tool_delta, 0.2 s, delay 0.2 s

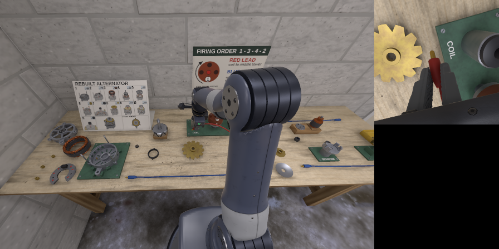R 49 544 510, -5 99 17, -6 -17 98, 14. Base. Head -2 46. Camera 663, 0 72 69, 100 0 0

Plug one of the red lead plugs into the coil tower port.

R528555476464468466488 B500500500
